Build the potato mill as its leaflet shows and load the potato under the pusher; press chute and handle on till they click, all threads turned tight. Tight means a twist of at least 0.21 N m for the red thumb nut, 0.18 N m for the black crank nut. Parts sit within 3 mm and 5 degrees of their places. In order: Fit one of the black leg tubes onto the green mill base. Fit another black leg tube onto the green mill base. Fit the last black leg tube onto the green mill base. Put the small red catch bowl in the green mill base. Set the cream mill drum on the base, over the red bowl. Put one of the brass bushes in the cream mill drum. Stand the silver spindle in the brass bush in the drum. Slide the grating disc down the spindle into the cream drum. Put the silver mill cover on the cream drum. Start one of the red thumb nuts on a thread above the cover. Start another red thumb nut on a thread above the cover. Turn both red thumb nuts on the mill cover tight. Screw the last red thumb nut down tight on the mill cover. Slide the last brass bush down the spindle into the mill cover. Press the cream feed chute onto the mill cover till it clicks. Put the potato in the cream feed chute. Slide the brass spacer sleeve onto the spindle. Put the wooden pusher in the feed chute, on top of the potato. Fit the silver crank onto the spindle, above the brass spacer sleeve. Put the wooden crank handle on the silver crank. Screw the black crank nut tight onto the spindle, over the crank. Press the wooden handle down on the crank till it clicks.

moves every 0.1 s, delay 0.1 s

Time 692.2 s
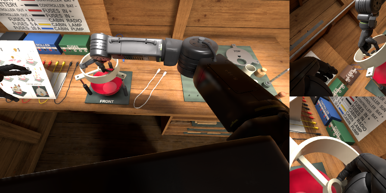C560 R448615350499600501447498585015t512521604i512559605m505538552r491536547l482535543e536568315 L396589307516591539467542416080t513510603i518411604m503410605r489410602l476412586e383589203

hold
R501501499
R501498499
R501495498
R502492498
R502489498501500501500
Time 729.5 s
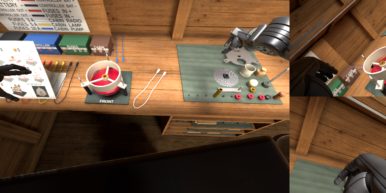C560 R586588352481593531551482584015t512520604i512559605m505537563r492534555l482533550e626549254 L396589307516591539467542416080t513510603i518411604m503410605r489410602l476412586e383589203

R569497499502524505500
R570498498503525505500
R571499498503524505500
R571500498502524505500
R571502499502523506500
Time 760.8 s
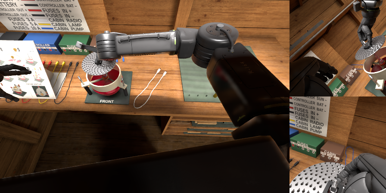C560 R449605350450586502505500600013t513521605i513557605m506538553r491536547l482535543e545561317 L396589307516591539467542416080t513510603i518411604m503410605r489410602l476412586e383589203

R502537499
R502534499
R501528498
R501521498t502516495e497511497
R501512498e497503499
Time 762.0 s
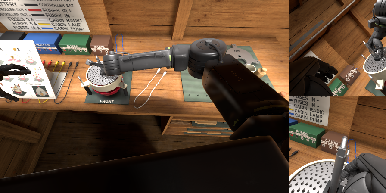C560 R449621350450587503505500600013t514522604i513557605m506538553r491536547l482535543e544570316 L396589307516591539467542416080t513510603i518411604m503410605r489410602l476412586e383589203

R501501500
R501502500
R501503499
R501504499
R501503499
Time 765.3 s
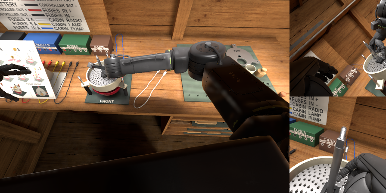C560 R451621350451587504506498600026t512513604i513566606m506537562r492534555l482533549e546570316 L396589307516591539467542416080t513510603i518411604m503410605r489410602l476412586e383589203

R510484499
R506490499e503491502
Re501494501
hold
hold
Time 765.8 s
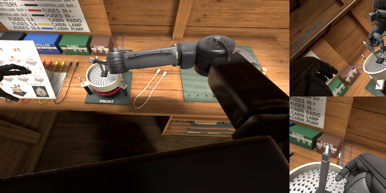C560 R454617350451587504506499600026t512513604i513566606m506537562r492534555l482533550e549568317 L396589307516591539467542416080t513510603i518411604m503410605r489410602l476412586e383589203

hold
Lm500501500
Li498500500m500513500r500507501l500501501
Li497500500m500540488r500532497l501517506
Li496500500m501547471r501553476l505544499
Li497500500m502536460r502547460l506553476
Lm502515469r501524458l504536460
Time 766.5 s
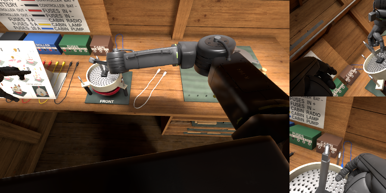C560 R454617350451587504506499600026t512513604i513566606m506537562r492534555l482533550e549568317 L396589307516591539467542416068t513510603i515411604m503448594r490443598l478432592e383589203

Li499500500r501504475
Lm500501495r500500493
Lr500500498l501500497
R504496501 Lr500500498l501500498
R509491504500501500500 Lr500500498
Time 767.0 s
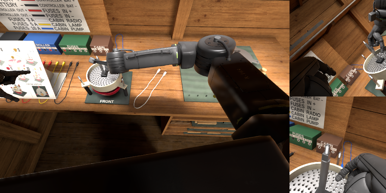C560 R454617350451587504506499600026t512513604i513566606m506537562r492534555l482533550e549567317 L396589307516591539467542416061t513511603i513411604m505463563r491467557l482468552e383589203

R520487511
R533486521500503501500 Ll500499499
R545490528500504502500e537493499
R553496533500505502500e540494497
R555502534500506502500e539496495
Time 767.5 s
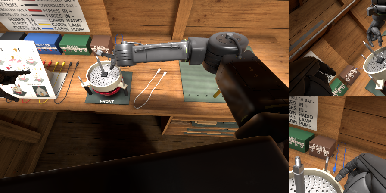C560 R463613356450587506509499600026t512513604i513566606m506537562r492534555l482533550e557565317 L396589307516591539467542416061t513511603i513411604m505463563r491467556l482467550e383589203

R556507535500507503500
R554514534500507503500
R552521533500507503500
R546528528500506502500
R537533522e514514492
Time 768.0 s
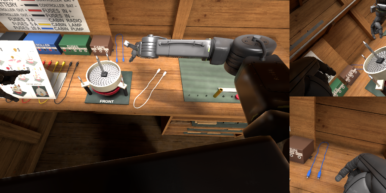C560 R485617371448585510518500598026t512513604i513566606m506537562r492534555l482533550e572566314 L396589307516591539467542416061t513511603i513411604m505463563r491467556l482467550e383589203

R525533514500503501500e506515494
R515528507e500512497
R507520503
hold
hold
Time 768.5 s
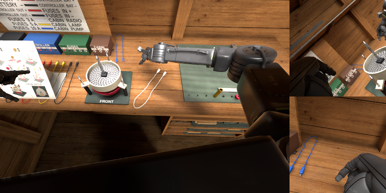C560 R495629377447584512522500598026t512513604i513566606m506537562r492534555l482533550e575572311 L396589307516591539467542416061t513511603i513411604m505463563r491467556l482467550e383589203

R501500499
hold
hold
B500498500
B500493499
B501485497
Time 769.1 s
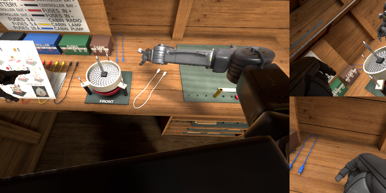C560 R495630377447584512522500597026t512513604i513566606m506537562r492534555l482533550e576572311 L396590307516591539467542416061t513511603i513411604m505463563r491467556l482467550e384589203

B502477495
B502470494
B502463493
B502456491
B502450490
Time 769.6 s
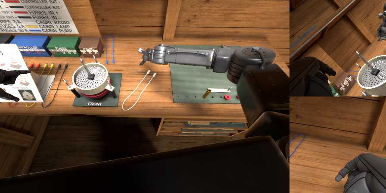C560 R496630377447584512522500597026t512513604i513566606m506537562r492534555l482533550e576572311 L397589307516591539467542416061t513511603i513411604m505463563r491467556l482467550e384589203

B503445489
B503440489
B503436488
B503433487
B503431486
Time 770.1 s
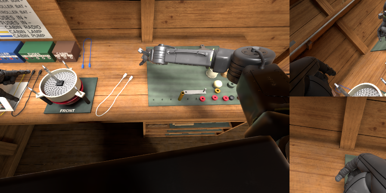C560 R495630377447584512522500597026t512513604i513566606m506537562r492534555l482533550e576572311 L396589307516591539467542416061t513511603i513411604m505463563r491467556l482467550e383589203

B504430486
B504429486
B503429486
B503430487
B503433487
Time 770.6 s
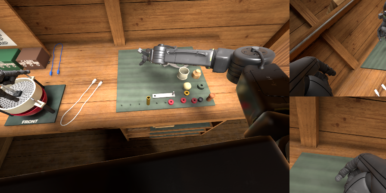C560 R495630377447584512522500597026t512513604i513566606m506537562r492534555l482533550e571572310 L396589307516591539467542416061t513511603i513411604m505463563r491467556l482467550e379589201

B503436487
B503440488
B503444489
B503450490
B502456491
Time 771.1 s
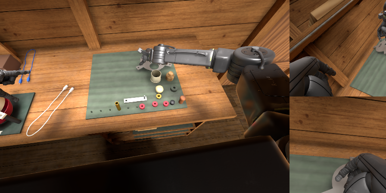C560 R495630377447584512522500597026t512513604i513566606m506537562r492534555l482533550e575572311 L396589307516591539467542416061t513511603i513411604m505463563r491467556l482467550e382589203

B502462493
B502469494
B501476496
B501484497
B501492498
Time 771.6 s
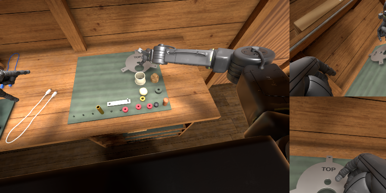C560 R495630377447584512522500598026t512513604i513566606m506537562r492534555l482533550e574572311 L396589307515591539467542416061t513511603i513411604m505463563r491467556l482467550e382589203

hold
hold
hold
hold
hold
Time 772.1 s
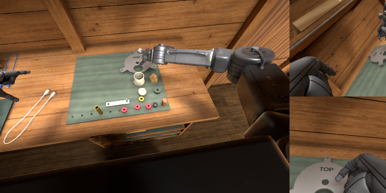C560 R495630377447584512522500597026t512513604i513566606m506537562r492534555l482533550e576572311 L396589307516591539467542416061t513511603i513411604m505463563r491467556l482467550e383589203

R508502504 L508501506t500497501i500503501
R515505509500501501500 L515504514500499499500t500491501i500509501
R526515517500503501500 L526510526498497497500t500489501i500511501
R534524523501504502500 L535515535497494495500t500488500i500511500
R536531525501504502500 L541520542496491492500t500489500i500512500
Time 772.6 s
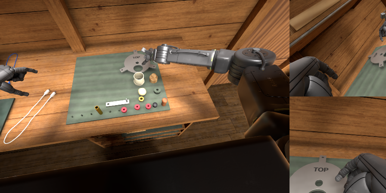C560 R500633381446583513524500597026t512513604i513566606m506537562r492534555l482533550e577573311 L401592313517591538469542414046t513501605i513421605m505463563r491467556l482467550e381587206

R533532522501504503500 L543523544496488491500t500488500i500512500e487489546
R524528515 L543525544495486489500t500492500i500508500e501515553
R516521509501502501500 L543525544494485488500t501477497i502521497m500500498r500499498l500500498e518541558
R508513503 L544525545494484487500t500498500i500501500m501500500r500499500l500501500
L545526546494484486500t501489498i501511498m500500499r500500499l501500500
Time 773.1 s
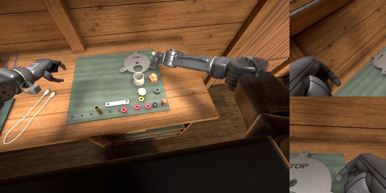C560 R511645389445582516528500596026t512513604i513566606m506537562r492534555l482533550e576579308 L420603333524591533494536407013t513479604i514443604m505463561r491466555l482467549e381592229

L546526546494483486500t499508501i498491501m500500501r500500501l500500501
L546527546493483486500i499494501
L546528545493483486500
R500499499 L545529544493483486500i500497500
L544530544493483486500
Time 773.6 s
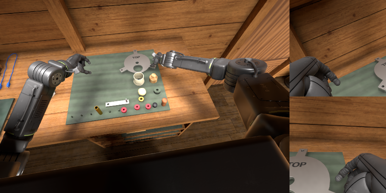C560 R511646389445582516528500596026t512513604i513566606m506537562r492534555l482533550e576580308 L438615352535588531523524406024t512486605i513435606m505463562r491466555l482467550e402610250

L543531544493483486500
L543533543493484487500
L543535542493485488500
L542537541494486489500e544494536
L540538539495487491500e532486536
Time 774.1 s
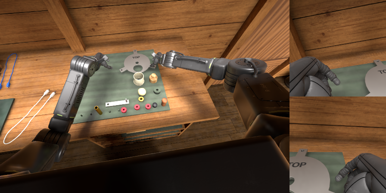C560 R511646389445582516528500596026t512513604i513566606m506537562r492534555l482533550e575580308 L454628368544585530544509411025t512487605i513435605m505463562r491466556l482467550e421614263

L534538534496490493500e527484532
L527536527498493495500
L519530518499496497500
L512523510
L506514504
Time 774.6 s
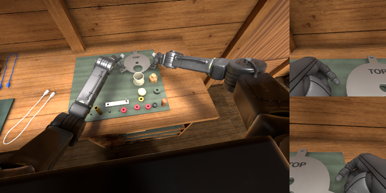C561 R511646388445582516528500596026t512513604i513566606m506537562r492534555l482533550e575580307 L466643381548582531555500416025t512487605i513435605m505463562r491466556l482467550e435609275

hold
hold
hold
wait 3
R498499498 L499500499
hold
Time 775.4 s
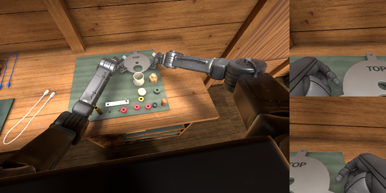C560 R511646388445582516528500596026t512513604i513566606m506537562r492534555l482533550e575580308 L467645382548582532555500416025t512487605i513435605m505463562r491466556l482467550e436609276

L499499499
hold
hold
R499507499 L498507498
R499514498 L497515498
R499519498e488510500 L497520498
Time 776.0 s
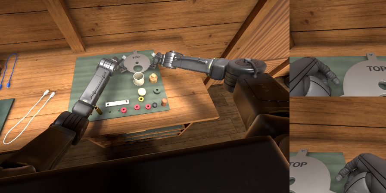C560 R510646388445582516528500596026t512513604i513566606m506537562r492534555l482533550e575580308 L467646382548582532555500416025t512487605i513435605m505463562r491466556l482467550e436609276

R499519498e488508500 L497520498
R499513499e490506501 L498514498
L499507498
hold
Rt500503500i499497500 Lt500496500i500503500
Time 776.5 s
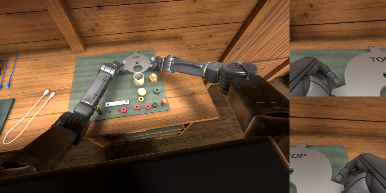C561 R510653388445582516528500596026t512513604i513566606m506537562r492534555l482533550e572583307 L466653382548582532555500416025t512487605i513435605m505463562r491466556l482467550e437610275

Rt500505500i499495500 Lt500494500i500505500
Rt500505500i500494500 Lt500494500
Rt500505500i500494500 Lt500495500i500504500
Rt500504500i500494500 Lt500495500i500504500
Rt500504500i500494500 Lt500496500i500504500
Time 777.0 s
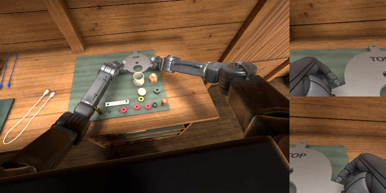C560 R510653388445582516528500596017t513519605i513559606m506537562r492534555l482533550e572583307 L466653382548582532555500416016t512480605i513440605m505463562r491466556l482467550e437610275

Rt500504500i500493500 Lt500501500i500504500
Rt500505500i500498500 Li500505500
Rt501508498i502489497 Lt501494499i500504499
Rt502518495i504480493m500500497r500500497l501500498 Lt502484496i502513496m500500498r500500498l501500498
Rt503525490i505473488 Lt502475492i503521492m500500497
Lt503474491i504523491r500500497
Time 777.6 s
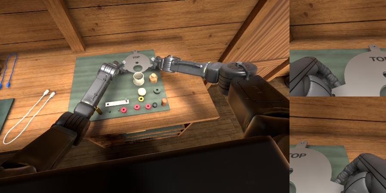C561 R510653388445582516528500596012t513521605i513555606m506537561r492534555l482533549e572583307 L466653382548582532555500416012t513478605i513444605m505463562r491466555l482467550e437610275

R499498498t502526490i504473488m500500497r500500498l501500498 L500498498i504523491m500500497l501500498
R500494498502500500500r500500498 L500494498503500500500i503524490m500500497r500500498
R500488497505500500500i505474489m500500497r500500498l500500498 L501488498506500500500r500500498l501500498
R500482497509500501500 L500481497509500501500m500500497r500500498l500500498
R501479497511500502500m500500498r500500498l500500498 L499478497511500501500
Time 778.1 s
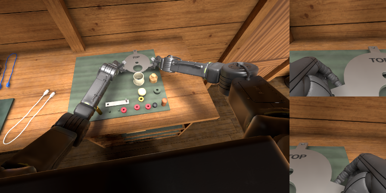C561 R510651388445581518528498596011t513522604i513554605m506537557r492534551l483533546e573584307 L466652381548581534555502417010t511477605i512444605m505463557r492466552l483467547e437610274

R500479497511500502500 L499479497510500501500m500500498r500500498l500500498
R500483498509500501500t501525491m500500498r500500498l500501498 L499482497509500501500m500500498r500499498l500499498
R500489498
hold
R501496499i505473488m500501499r500501499l500501499 Lt504475490i504523491m500499499r500499498l500499499
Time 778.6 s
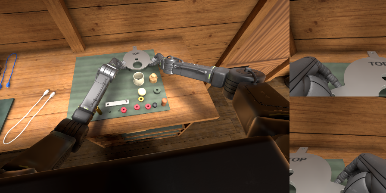C561 R510644388444578528528486595011t514523604i512555606m506537554r492534548l482534544e578586303 L466644381546577543555513417010t512477605i513444605m505463554r492466549l482466544e435613270

hold
hold
R500498498
R499493498r499501499 L499493498
R498485497 L498485498
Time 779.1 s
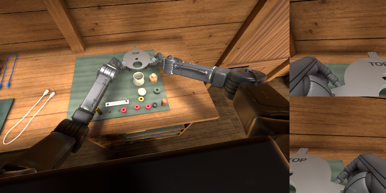C561 R510644388443577528528486595011t514523604i513555606m506538553r492535548l482535543e578586303 L466644381546577544555514418011t513476604i513443605m505462553r492465547l482465543e435613270

R494473496 L494473496e489496502
R489462493 L488462493e477492502
R482455490 L482455490e467489502
R477453487 L476453487t503477491i504525490r500499500e465489500
R472454485e497480510 L472454485e467490497
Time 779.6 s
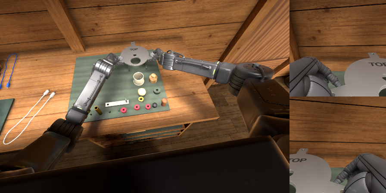C561 R506632386443577528528486595011t514523604i513555606m506538553r491535547l482535543e580580305 L462632379546577544555514418010t513476604i513443605m505462553r492465547l482465543e426611270

R470455484e493482510 L469455484e469490496
R468457483e489483511 L468456483e469490495
R467458482e486485511 L466458482e469489494
R466460482e483486511 L465459481e469488493
R465461482e480487511 L464461481e470487492
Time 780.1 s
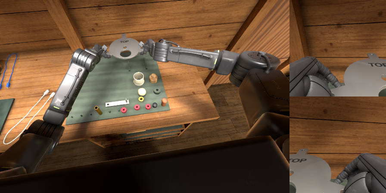C561 R495616381444578528528486595011t514523604i513555606m506538553r491535547l482535543e578574309 L451615374546577544555514418011t513476604i512444605m505462553r492464547l482465543e415608268

R463462481500500501500e477487511 L463462481500500501500e470486491
R463463480e475487511 L462463480e470485491
R462464480t500524491i505472488r500501500e472487511 L461464480e470484489
R461465480e470487510 L461464480e471483488
R462467480e468487509 L461466480e472482487
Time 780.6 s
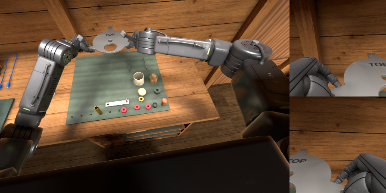C561 R478599373443577528529487595011t514523604i512555606m506538553r491536547l482535543e567567314 L434599366546577544555514418011t513476604i513443605m505462553r492464547l482465543e400601262

R464469480501500500500e467487508 L463469480
R468475482 L468474482
R475482486 L475481486
R484490491 L483488491
R493494495 L492494495t502477492
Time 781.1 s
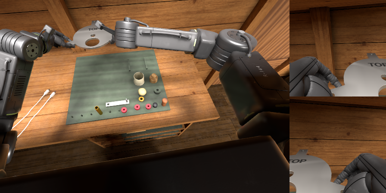C560 R464589366443577528529486595011t513523604i512555606m506538553r491536547l482535543e556563317 L420589359546577544555514418011t513476604i513443605m505462553r492464547l482465543e392596257

hold
hold
L501498498
hold
hold
